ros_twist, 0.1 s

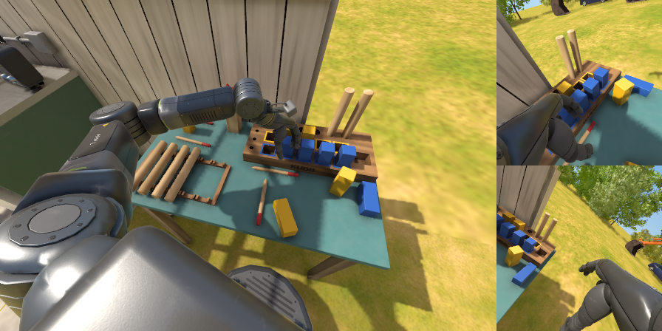R 418 -332 333, 17 5 -98, 95 25 18, 96, tips 15 -12 123, 23 106 124, 6 106 125, -10 40 67, -21 39 60. L 481 141 157, -19 -33 -92, -97 22 12, 58, tips 15 -10 125, 24 -83 126, 7 -84 126, -10 -41 64, -22 -40 57. Base. Head 31 50. Camera 89 38 603, 50 33 -80, 51 -86 -3

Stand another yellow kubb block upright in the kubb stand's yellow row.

right_twist: {linear: {x: 0.000, y: 0.000, z: 0.000}, angular: {x: 0.00, y: 0.00, z: 0.00}}
right_gripper: {position: 0.096}
right_thumb: {thumb_x: 0.000, thumb_y: 0.000, thumb_z: 0.000}
right_index: {index_x: 0.000, index_y: 0.000, index_z: 0.000}
right_middle: {middle_x: 0.000, middle_y: 0.000, middle_z: 0.000}
right_ring: {ring_x: 0.000, ring_y: 0.000, ring_z: 0.000}
right_little: {little_x: 0.000, little_y: 0.000, little_z: 0.000}
left_twist: {linear: {x: -0.162, y: -0.051, z: -0.004}, angular: {x: -0.45, y: 0.12, z: -0.52}}
left_gripper: {position: 0.059}
left_thumb: {thumb_x: 0.000, thumb_y: 0.000, thumb_z: 0.000}
left_index: {index_x: 0.000, index_y: 0.000, index_z: 0.000}
left_middle: {middle_x: 0.000, middle_y: 0.000, middle_z: 0.000}
left_ring: {ring_x: 0.000, ring_y: 0.000, ring_z: 0.000}
left_little: {little_x: 0.000, little_y: 0.000, little_z: 0.000}
cmd_vel: {linear: {x: 0.000, y: 0.000}, angular: {z: 0.00}}
head: {pan: 0.00, tilt: 0.00}
